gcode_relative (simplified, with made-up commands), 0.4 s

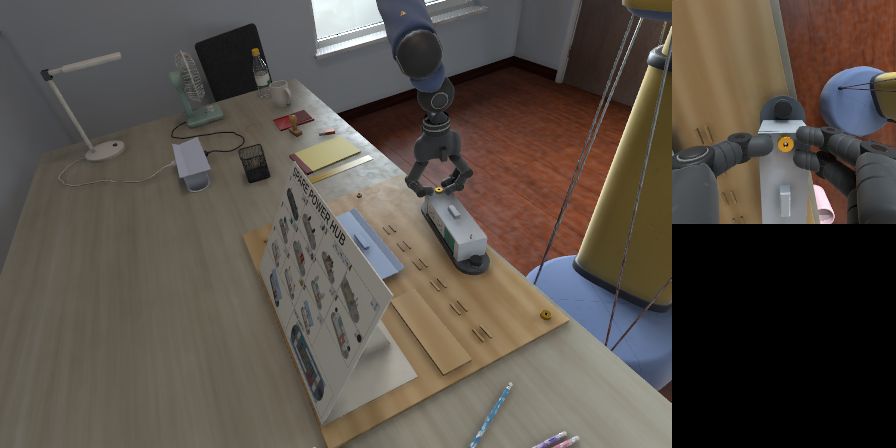R 540 -334 82, -5 3 -100, -86 50 6, 24, tips 0 -24 159, 15 23 160, -15 22 160. Camera 1191 188 707, -40 -64 -65, -77 62 -13

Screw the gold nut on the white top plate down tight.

G91 G1 X0.0 Y2.3 Z-0.2 A0.2 B-0.2 C44.1 S23.9
